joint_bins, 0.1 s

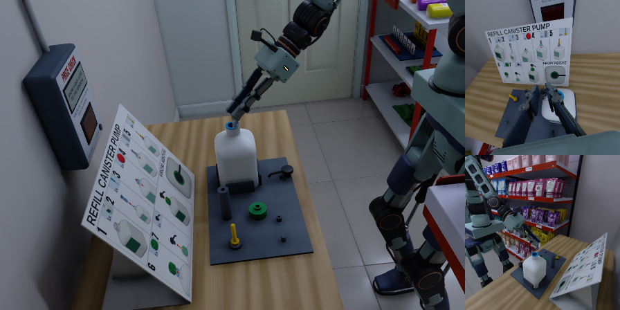R joints 31 21 25 124 132 14 26, 620 -6 258, 74 19 -65, 25 -97 0, 19. Torso joints 418. Camera 716 903 804, -6 -80 -60, -98 15 -10

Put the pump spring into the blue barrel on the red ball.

130 129 128 126 126 127 130 27 128
